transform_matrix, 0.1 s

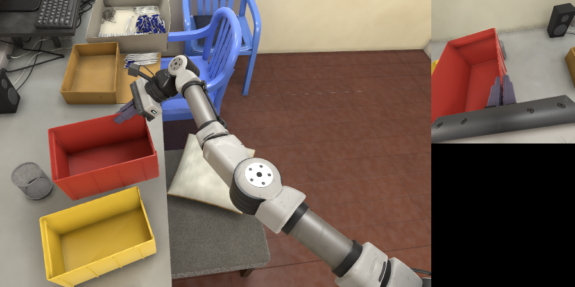R 1014 -125 972, 54 63 -56, 76 -65 0, 3. Camera 572 226 1636, 22 -52 -82, -87 -49 8
matrix: 0.365 0.761 0.536 1.014 0.423 -0.649 0.633 -0.125 0.829 -0.004 -0.559 0.972; gripper: 0.003

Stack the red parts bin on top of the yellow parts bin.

matrix: 0.363 0.761 0.538 1.013 0.410 -0.649 0.641 -0.125 0.837 -0.012 -0.547 1.011; gripper: 0.000
